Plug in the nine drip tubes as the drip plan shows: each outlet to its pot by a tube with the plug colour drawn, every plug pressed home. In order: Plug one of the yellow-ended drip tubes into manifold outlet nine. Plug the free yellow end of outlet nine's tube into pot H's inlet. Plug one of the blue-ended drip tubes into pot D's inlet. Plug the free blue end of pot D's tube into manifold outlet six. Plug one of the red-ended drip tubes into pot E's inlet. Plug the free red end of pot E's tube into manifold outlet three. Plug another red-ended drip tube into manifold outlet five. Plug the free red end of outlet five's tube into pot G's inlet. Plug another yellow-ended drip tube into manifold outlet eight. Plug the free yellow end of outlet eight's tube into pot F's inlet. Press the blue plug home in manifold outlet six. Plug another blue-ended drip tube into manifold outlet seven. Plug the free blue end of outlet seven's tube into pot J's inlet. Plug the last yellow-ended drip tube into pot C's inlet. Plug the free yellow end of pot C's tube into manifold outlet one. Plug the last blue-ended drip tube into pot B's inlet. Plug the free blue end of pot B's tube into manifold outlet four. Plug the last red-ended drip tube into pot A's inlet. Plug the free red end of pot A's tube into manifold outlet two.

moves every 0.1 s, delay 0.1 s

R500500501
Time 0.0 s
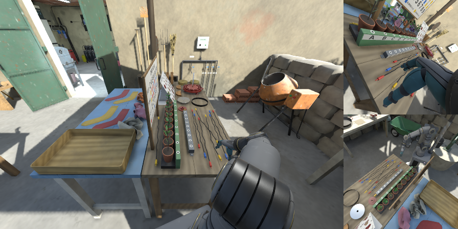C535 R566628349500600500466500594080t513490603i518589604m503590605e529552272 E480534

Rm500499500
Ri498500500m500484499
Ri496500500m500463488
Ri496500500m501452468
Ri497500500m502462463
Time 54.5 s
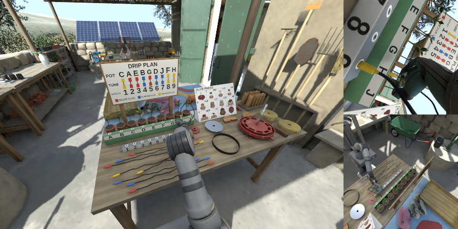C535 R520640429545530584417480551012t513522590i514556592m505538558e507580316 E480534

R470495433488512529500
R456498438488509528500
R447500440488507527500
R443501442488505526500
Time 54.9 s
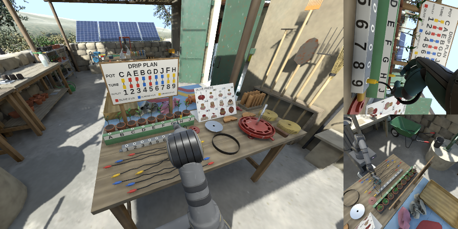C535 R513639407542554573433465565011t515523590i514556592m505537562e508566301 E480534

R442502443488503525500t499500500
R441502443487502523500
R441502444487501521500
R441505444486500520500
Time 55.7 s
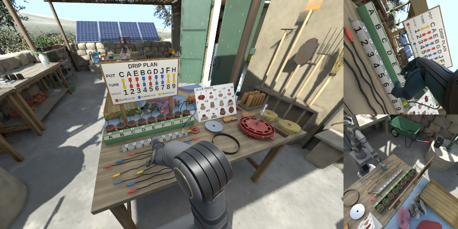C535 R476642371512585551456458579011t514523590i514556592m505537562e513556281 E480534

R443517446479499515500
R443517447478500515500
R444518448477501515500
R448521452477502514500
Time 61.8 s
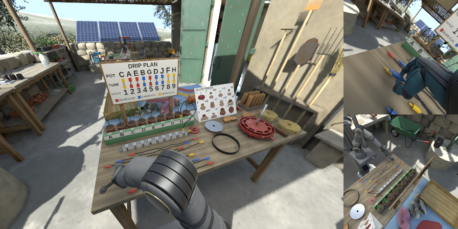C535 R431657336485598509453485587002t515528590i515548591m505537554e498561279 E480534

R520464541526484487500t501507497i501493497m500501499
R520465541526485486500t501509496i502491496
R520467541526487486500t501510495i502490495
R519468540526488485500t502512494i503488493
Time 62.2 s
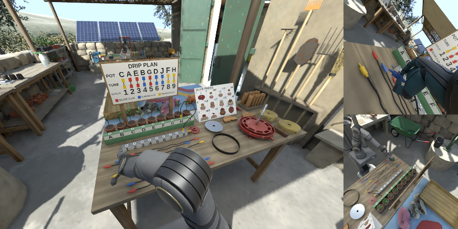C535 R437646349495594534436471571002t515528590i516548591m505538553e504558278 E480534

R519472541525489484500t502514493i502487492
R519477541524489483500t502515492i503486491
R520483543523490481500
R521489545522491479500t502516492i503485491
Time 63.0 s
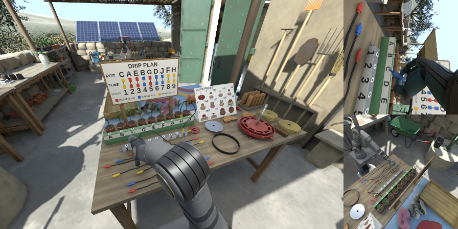C535 R450634377516563576411476539001t515529590i516548591m505538553e504559283 E480534

R517499551521491477500
R511501552519492480500
R501503552517494485500
R493505552515495489500
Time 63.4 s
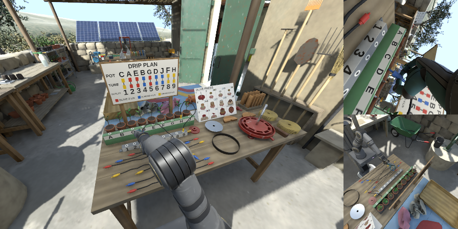C535 R455633393521540589404492526001t515529590i516548591m505538553e499564290 E480534

R487507552514496492500
R484507552513496493500
R483508551513496494500
R484507548512496495500
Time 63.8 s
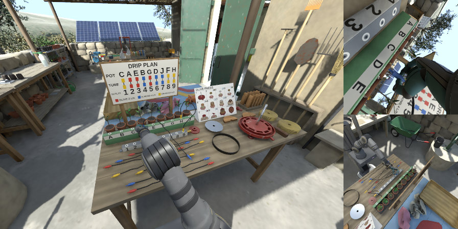C535 R451634410520525595402498521001t515529590i516548592m505538553e492573300 E480534

R486506539510497496500
R490504529507498497500
R494502517
R497500509502499500500
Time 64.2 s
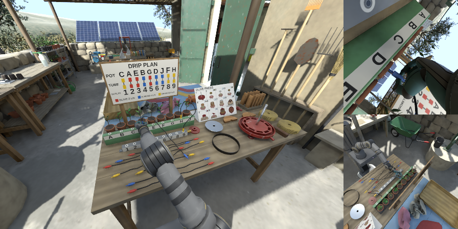C535 R447636422518514597402501518001t515529590i516548592m505538553e488585308 E480534

Rt502512495i502488493m500500499
Rt501507497i501492495
Ri501492496
Rt501507497
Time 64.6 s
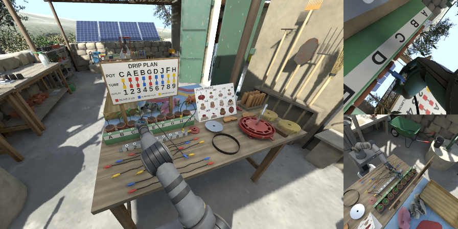C535 R446636423517513598402500517002t515528590i515548592m505538552e488587310 E480534

hold
hold
hold
R501499499
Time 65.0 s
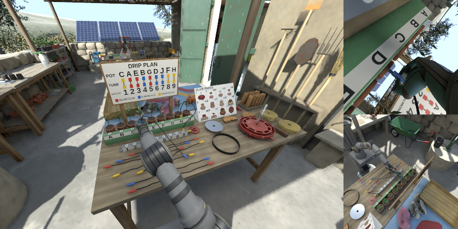C535 R446636423517513598402500517002t516528590i515548592m505538552e488587310 E480534

hold
hold
hold
hold
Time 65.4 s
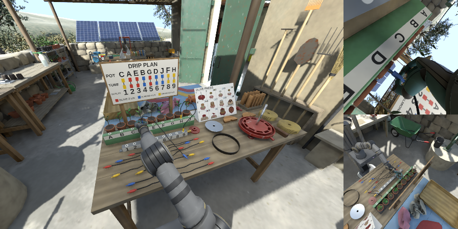C535 R446636423517513598402500517002t516528590i515548592m505538552e488587310 E480534

R501501500498500499500
R501502500493500498500
R501503500490500497500
R500504500489500497500
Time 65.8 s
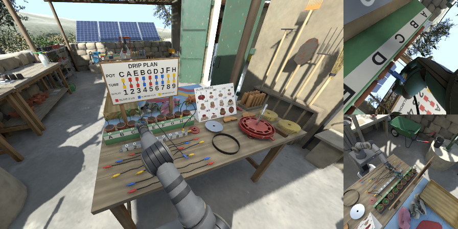C535 R446636423517516597402502517002t516528590i515548592m505538552e488587310 E480534

R500505500491500498500
R500505500
R501505500
R501506500
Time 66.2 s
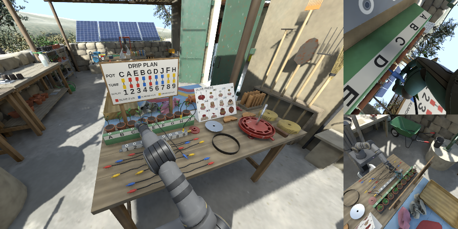C535 R446638423518524595402506517002t516528590i515548592m505538552e489585310 E480534

R501506501
R501507500
R501507500t501509496i502491494
R501500501t502511495i502489493
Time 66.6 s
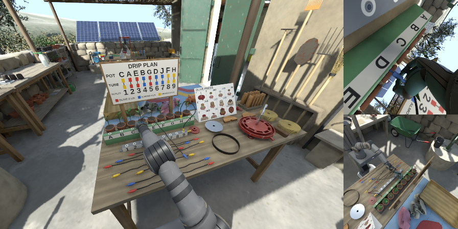C535 R446639423518524595402505517002t515528590i515548592m505538552e489586311 E480534

R501499501t503512495i503488493
hold
hold
hold
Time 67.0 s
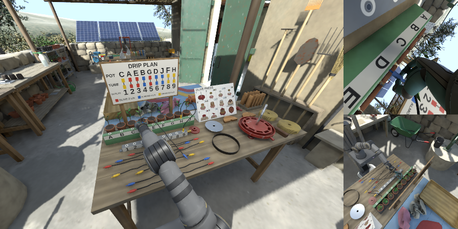C535 R446639423518525595402506517002t516528590i515548591m505538552e490586311 E480534

hold
Rt501509496i502491495
Rt501507497i502493496
R501498500
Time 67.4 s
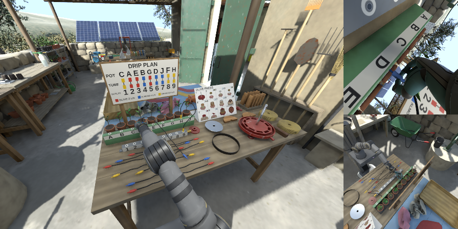C535 R446639423518524595402506517002t516528591i515548592m505538552e490586311 E480534

R501493500
R501489500
R501489500
hold
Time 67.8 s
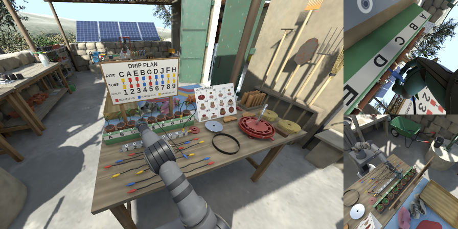C535 R446637423518524595402506517002t516528591i517548592m505538552e490585310 E480534

hold
hold
hold
hold
R501501499504500501500
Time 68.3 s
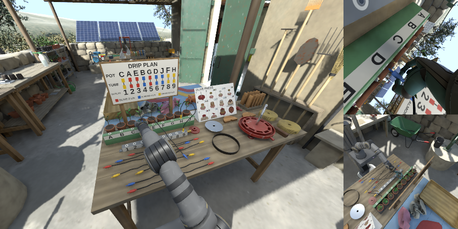C535 R446636423518524595402506517002t516528591i517548592m505538552e490584310 E480534

R500503499510500503500
R501506498513500504500
R501507499511500503500
R501506499
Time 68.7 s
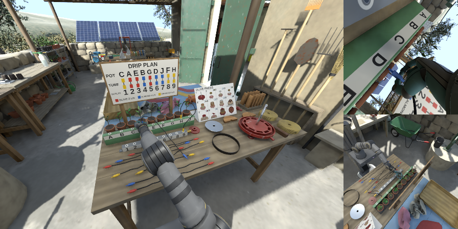C535 R446637423517516597401501517002t516528591i517548592m505538552e488586310 E480534

R501507500
R501507500
R501508500
R501506500
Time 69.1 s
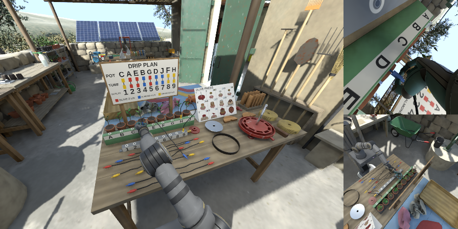C535 R446639422517512598402500517002t516528591i517548592m505538552e487588310 E480534

Rt500509496i500491495
Rt501510495i501490494
Rt502512494i502488493
Rt502514493i502487492
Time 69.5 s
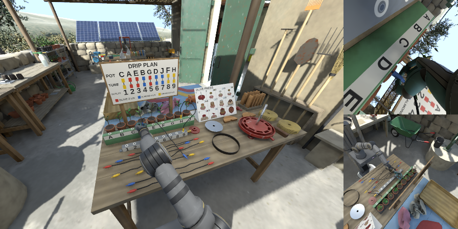C535 R446640422517512598401500517002t515528591i518548592m505538552e486589310 E480534

Rt502515492i500485490
Rt502517491
hold
hold
hold
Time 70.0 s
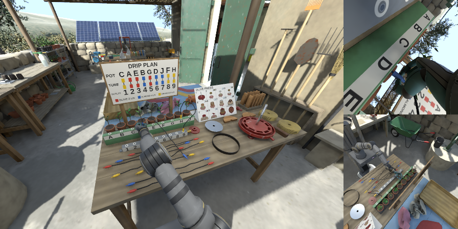C535 R446640423517512598402500517001t515529590i516548591m505538552e486589310 E480534

R500501500
R500502501
R500504501
R501506501
R501507500
R501508500
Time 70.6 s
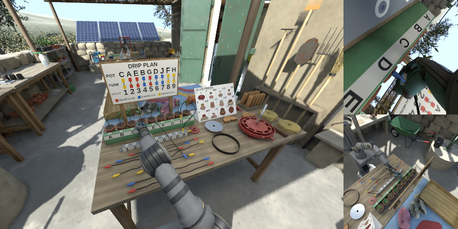C535 R446640423517512598402500517001t514529590i515548591m505538552e486590311 E480534

R501510500
R501511501
R501512501
R501513501
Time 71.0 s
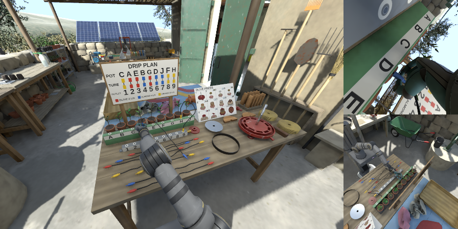C535 R446641423517512598401499517001t513529590i515548591m505538552e486590311 E480534

R501512500
hold
hold
Rt506516491
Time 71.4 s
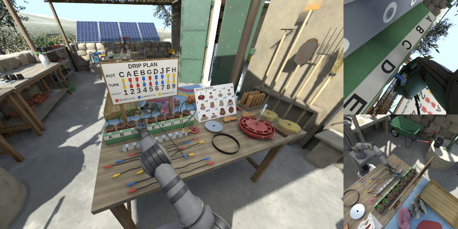C535 R446642423517512598401499517001t513529590i515548592m505538552e485591312 E480534

hold
Rt504516491
hold
Rt503512494i502488493
R501508500t502504498i501495498
R501506500t501499500i499500500
R501504500t501499500i499501500
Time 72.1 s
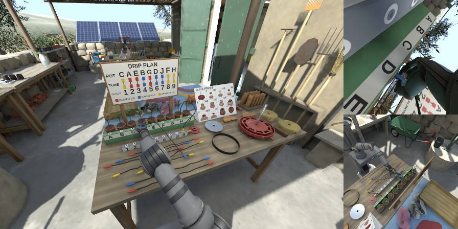C535 R446643423517512598401499517002t511529590i517548592m505538552e485592312 E480534

R501499500t501498500i499501499
R500497496500500500500t501498500i500502499
R500497490499500501500t501494501i499506499m500500502
R503495477497502503500t501494500i499507499m500499505
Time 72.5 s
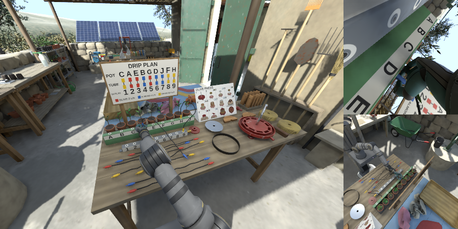C535 R446644422517513598402500517005t512526590i515551592m505538552e486591311 E480534

R508492464493504505500t501497500i499505500m500500506
R517488450488506509500i500502500m500500505
R525485439483508513500t501501500m500500505
R532485436480511517500m500499504
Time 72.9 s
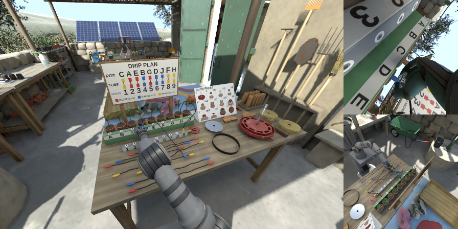C535 R448642413519519596402497520013t513522591i514557591m505537558e486583305 E480534

R536487440478513519500
R540491452479517522500m500500502
R543495464480520523500
R545499474482523524500
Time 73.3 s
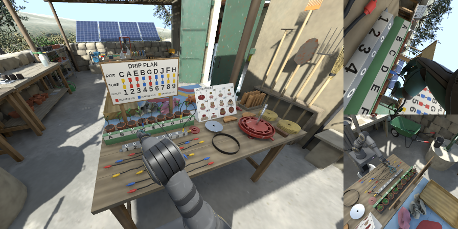C535 R458638394525543587407484534012t514522591i515557591m505536562e496567293 E480534

R546501480483524525500
R546502484484525524500
R546502485485526524500
R545502486486526523500
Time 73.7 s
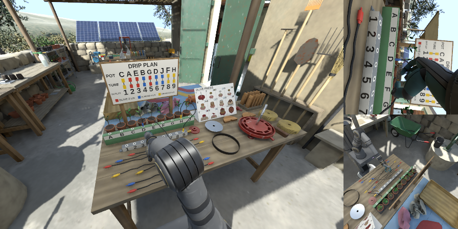C535 R472639386530565570425470559012t514522591i515557591m505537562e504561288 E480534

R544503486488526523500
R544504486489526522500
R544507486489526522500
R543509487489527522500
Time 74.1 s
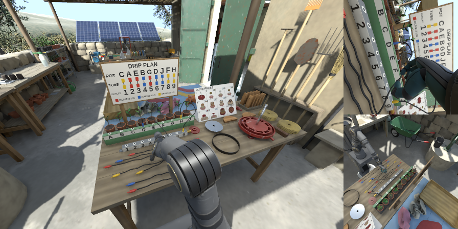C535 R486640381528581552453465581012t514522591i515557591m505537562e510557284 E480534

R543512487489527521500
R542514487489528521500
R542515487490529521500
R542515487490530521500
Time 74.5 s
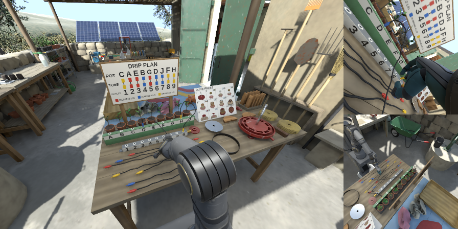C535 R499644377520592535486468594012t514522591i515557591m505537562e515556282 E480534

R542516487491531521500
R542518487491532521500
R541520487492532521500
R540525487492532520500
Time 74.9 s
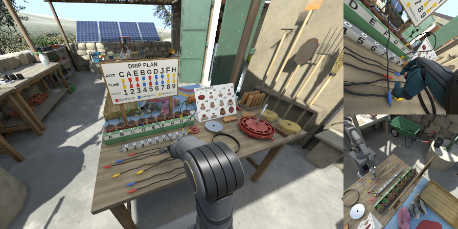C535 R511649372507598520524479595012t514522591i515557591m505537562e518555281 E480534

R536528488492530518500
R529526491493525515500
R522521494495518511500
R513513496497511506500
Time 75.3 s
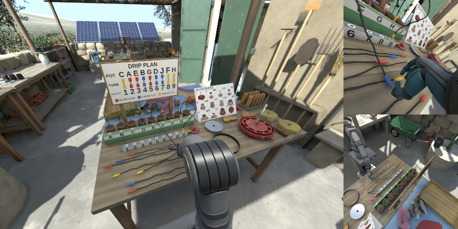C535 R522657368492599512556495583012t514522591i515557591m505537562e517556284 E480534

hold
R503503499499502501500
hold
hold
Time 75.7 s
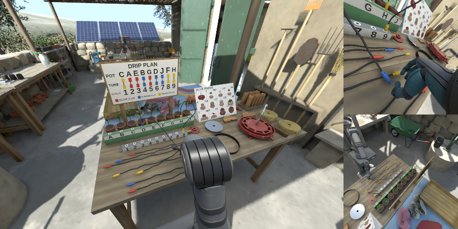C535 R525660367488599510564500577012t514522591i515557591m505537562e516557287 E480534

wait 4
R500500501
hold
hold
R495503505
R490506509500501500500
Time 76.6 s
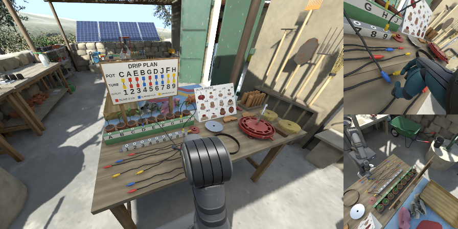C535 R525660367488599510564500577012t514522591i515557591m505537562e516557287 E480534

R486510513
R484512514499501499500
R487515512499501499500
R492516508
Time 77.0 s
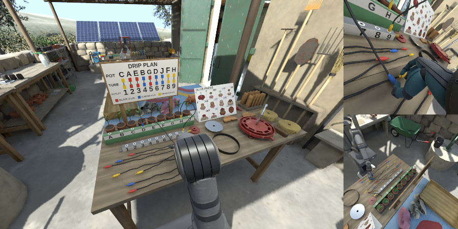C535 R521663370488599510564500576012t514522591i515557591m505537562e513559290 E480534

R495516505
R498513503
R499509502
hold
